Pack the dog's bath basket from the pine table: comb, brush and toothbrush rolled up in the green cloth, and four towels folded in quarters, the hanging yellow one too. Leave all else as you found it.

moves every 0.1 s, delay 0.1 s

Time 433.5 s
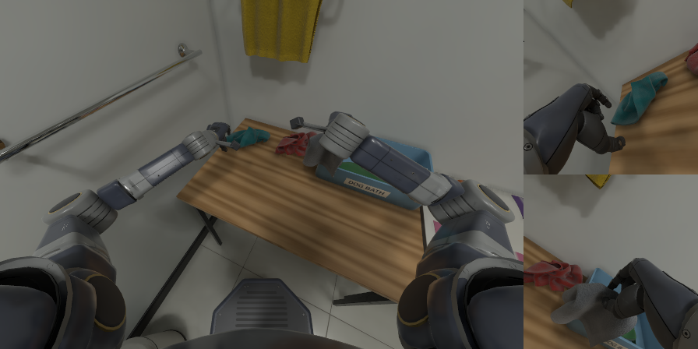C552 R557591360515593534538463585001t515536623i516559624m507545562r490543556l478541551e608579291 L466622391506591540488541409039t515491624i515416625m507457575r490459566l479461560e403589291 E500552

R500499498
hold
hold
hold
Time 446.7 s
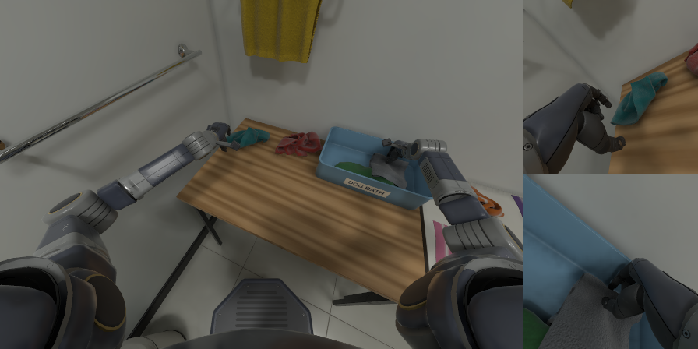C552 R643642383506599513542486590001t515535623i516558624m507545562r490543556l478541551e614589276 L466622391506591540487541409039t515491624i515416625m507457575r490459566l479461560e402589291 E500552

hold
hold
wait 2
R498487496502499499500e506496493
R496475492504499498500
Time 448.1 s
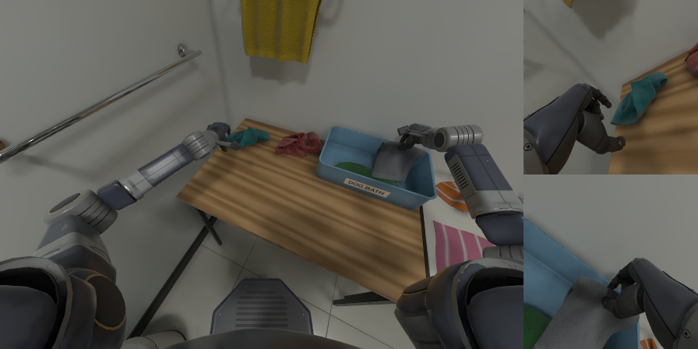C552 R638612376510596525534473590001t516536623i516559624m507545562r490543556l478541551e621585263 L466622391506591540487541409039t515491624i515416625m507457575r490459566l479461560e402589291 E500552

R481457492503495499500e507485495
R479461492503495499500
R477469492503495499500
R476478492503495499500
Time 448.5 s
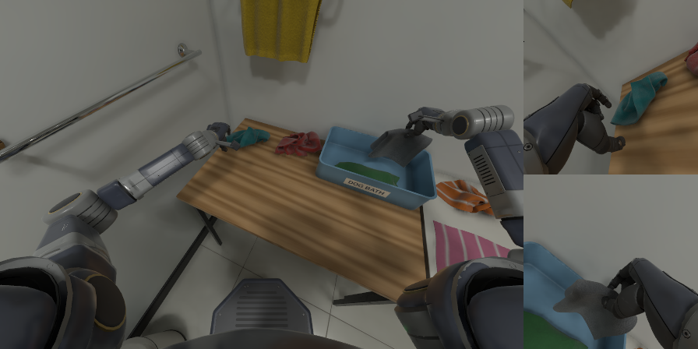C552 R629594373510595531527468591001t516536623i516559624m507545562r490543556l478541551e625579259 L466622391506591540487541409039t515491624i515416625m507457575r490459566l479461560e402589291 E500552

R473486493502493500500
R470492493501490500500
R465495494501489500500e500501498
R460496496501488501500e500500501
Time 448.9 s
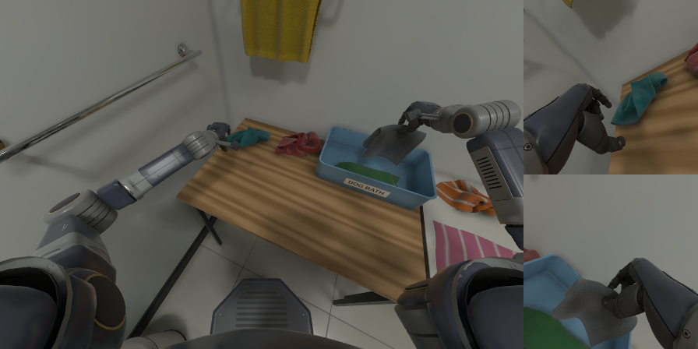C552 R617589370506594534516465592001t516536623i516559624m507545562r490543556l478541551e625579257 L466622391506591540487541409039t515491624i515416625m507457575r490459566l479461560e402589291 E500552

R455496497501488501500e499500505
R452496497501488500500e498501508
R450496497501488500500e497501511
R448497498500489500500e496500516
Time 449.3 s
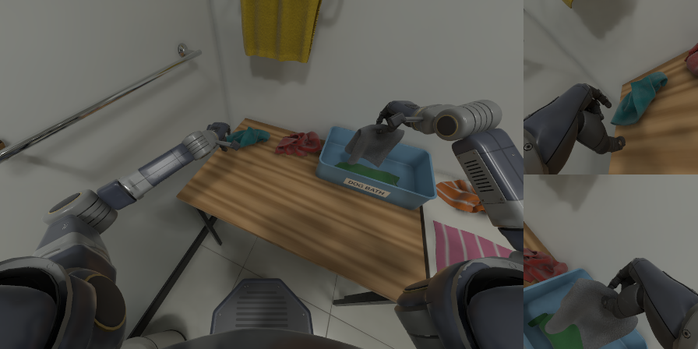C552 R597588369500593536499464593001t517536623i516559624m507545562r490543556l478541551e625580258 L466622391506591540487541409039t515491624i515416625m507457575r490459566l479461560e402589291 E500552

R447497498500489500500e495499519
R447497498501488500500e495499519
R449498498501488500500e494500519
R450498498501489500500e493499521
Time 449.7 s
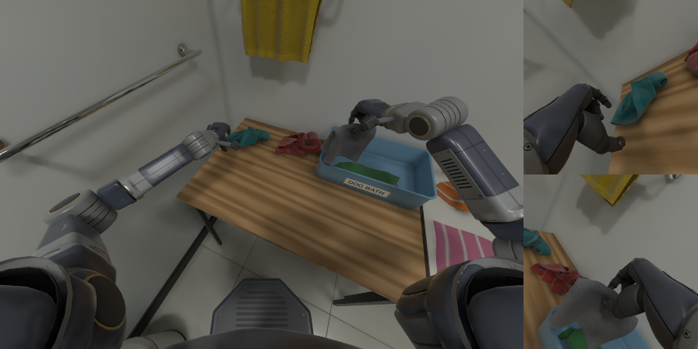C552 R574587369493593536483463591001t517536623i516559624m507545562r490543556l478541551e623579265 L466622391506591540488541409039t515491624i515416625m507457575r490459566l479461560e402589291 E500552

R453498497501489501500e492499520
R456499497501488501500e492500518
R457501497500489500500e490499521
R457503497500491500500e489500522
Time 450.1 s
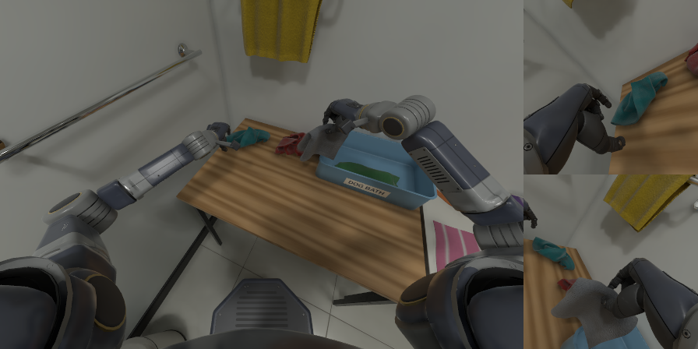C552 R554587368487593535468462587001t517536623i516559624m507545562r490543556l478541551e620579273 L466622391506591540488541409039t515491624i515416625m507457575r490459566l479461560e402589291 E500552

R456506497500492500500e487502522
R456509497500492500500e485504522
R456513497500492500500e485505520
R459516497501492501500
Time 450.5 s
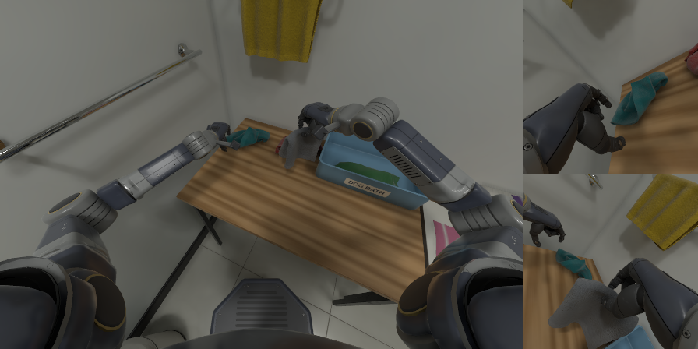C552 R534590367483593533457463582001t517536623i516559624m507545562r490543556l478541551e614579283 L466622391506591540488541409039t515491624i515416625m507457575r490459566l479461560e403589291 E500552

R463517496501492501500
R468519494500491500500
R476519492500491500500
R484519491500492500500
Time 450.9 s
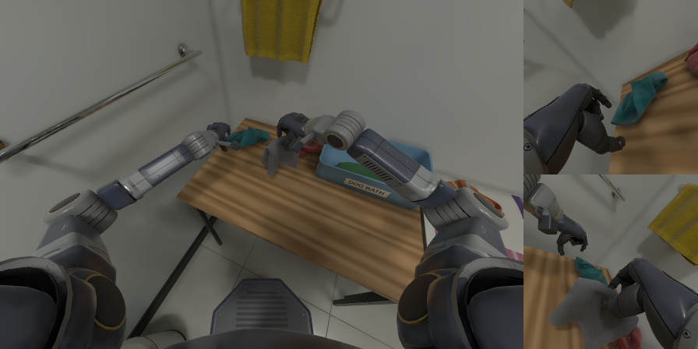C552 R519599365479593531447463576001t517536623i516559624m507545562r490543556l478541551e608584289 L466622391506591540488541409039t515491624i515416625m507457575r490459566l479461560e403589291 E500552

R493511494
R498503497
hold
hold
